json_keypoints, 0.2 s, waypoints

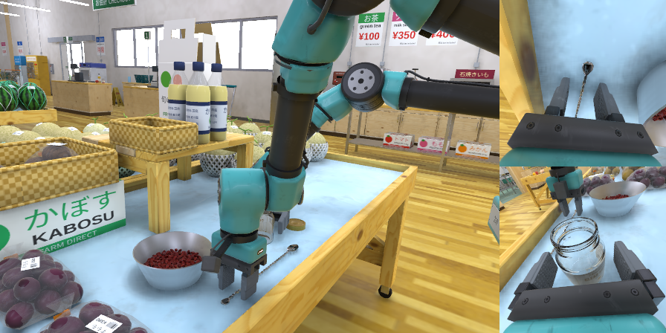R 669 -50 46, -8 98 -19, 100 8 1, 94. L 615 190 19, -1 0 -100, 98 -19 -1, 42. Camera 367 709 403, 40 -88 -25, -91 -42 4
{"right": {"points": [678.3, -166.8, 69.5, 611.7, -54.3, 45.8, 725.3, -44.7, 46.5]}, "left": {"points": [616.4, 189.3, 138.9, 646.0, 183.9, 18.6, 584.7, 195.5, 19.2]}}

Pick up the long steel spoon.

{"right": {"points": [677.0, -160.6, 67.5, 610.5, -48.0, 43.8, 724.1, -38.5, 44.5]}, "left": {"points": [616.4, 189.4, 129.9, 646.0, 183.9, 9.6, 584.7, 195.4, 10.2]}}
